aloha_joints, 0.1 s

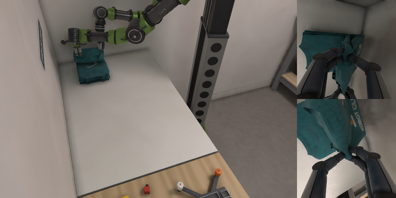R joints -19 20 85 22 -92 111, 580 -43 970, 8 -25 -96, -2 -97 25, 0, tips 0 -8 142, 12 11 146, -12 7 144. L joints -8 37 50 58 -66 102, 721 3 971, 10 -32 -94, 30 -89 34, 3, tips 0 9 143, 12 -11 145, -12 -10 145. Torso joints 747. Base. Camera 305 1298 1791, -3 -72 -69, -100 1 2
[-0.139, 0.654, 0.868, 1.012, -1.148, 1.772, 0.02, 0.000, 0.009, 0.143, 0.012, -0.011, 0.145, -0.012, -0.010, 0.145, -0.335, 0.352, 1.491, 0.388, -1.608, 1.944, 0.00, 0.000, -0.008, 0.142, 0.012, 0.011, 0.146, -0.012, 0.007, 0.144, 0.747, 0.000, 0.000, 0.000]

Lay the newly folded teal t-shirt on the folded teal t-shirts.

[-0.137, 0.652, 0.865, 1.004, -1.154, 1.761, 0.00, 0.000, -0.007, 0.135, 0.012, 0.003, 0.139, -0.012, 0.003, 0.139, -0.339, 0.352, 1.481, 0.397, -1.603, 1.933, 0.00, 0.000, 0.008, 0.135, 0.012, -0.004, 0.139, -0.012, -0.004, 0.139, 0.747, 0.000, 0.000, 0.000]
